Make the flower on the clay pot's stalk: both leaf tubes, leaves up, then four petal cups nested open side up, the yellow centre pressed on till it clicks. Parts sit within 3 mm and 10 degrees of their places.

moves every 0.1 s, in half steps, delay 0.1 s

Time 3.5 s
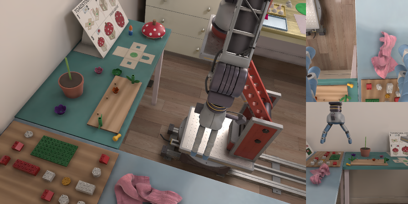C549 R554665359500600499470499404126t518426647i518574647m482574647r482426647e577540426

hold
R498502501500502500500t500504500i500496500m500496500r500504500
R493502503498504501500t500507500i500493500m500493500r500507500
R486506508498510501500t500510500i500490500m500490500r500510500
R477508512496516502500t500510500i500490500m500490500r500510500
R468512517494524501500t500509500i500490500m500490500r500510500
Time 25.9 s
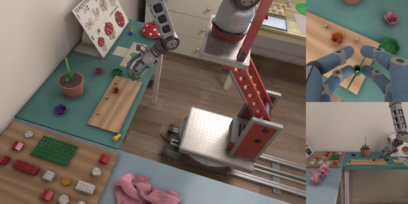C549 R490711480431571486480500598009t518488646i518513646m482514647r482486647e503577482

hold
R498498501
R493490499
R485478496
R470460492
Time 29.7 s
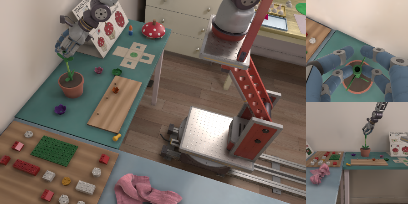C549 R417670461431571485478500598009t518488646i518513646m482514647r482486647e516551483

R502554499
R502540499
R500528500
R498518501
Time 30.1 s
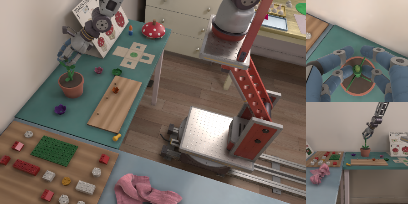C549 R417681460431571485478500598009t518488646i518513646m482514647r482486647e511559482

R500512500
hold
hold
hold
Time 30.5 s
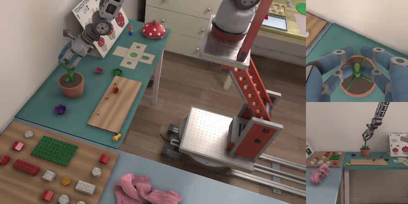C549 R417684461431571485478500598009t518488646i518513646m482514647r482486647e510561482

Rt500499500
Rt500491503i500508503m500505502r500495502
Rt500471506i500528506m500525505r500475505
Rt500453504i500542504m500547503r500453503
Rt500450498i500551498m500551498r500449498
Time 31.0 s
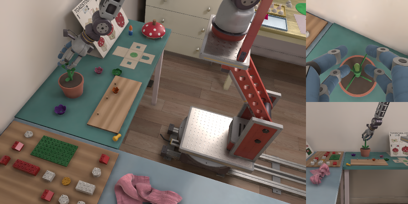C549 R417684461431571485478500598042t518470651i518528651m482527651r482473651e510561482

Rt500466495i500537495m500538495r500462495
Rt500483495i500522495m500521495r500479495
Rt500495498
Rt500498499
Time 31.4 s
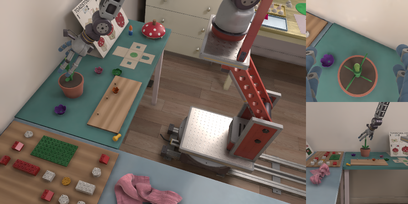C549 R417684461431571485478500598126t518428647i518572647m482572647r482428647e510561482

hold
Rt500498500
Rt500504500i500499500m500498500r500502500
R503496503497502499500t500508500i500495500m500495500r500505500
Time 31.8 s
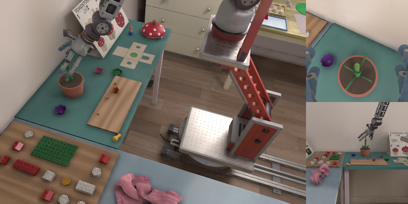C549 R417684461431571485478500598126t518426647i518573647m482574647r482426647e510561482

R509494505497504497500t500512500i500492500m500492500r500508500
R517490510493508494500t500510500i500490500m500490500r500510500
R526492515491512489500t500508500i500489500m500490500r500510500
R539494524488518483500t500505500i500489500m500490500r500511500
